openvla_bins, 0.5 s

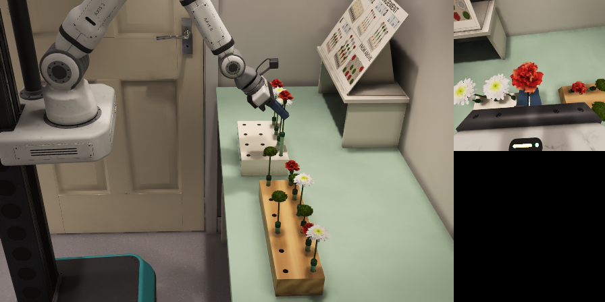R 167 -108 1581, 69 60 40, 3 53 -85, 2. Base. Camera 1750, 2 -85 -53

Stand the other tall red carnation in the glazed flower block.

128 157 146 128 128 128 0 128 128 128
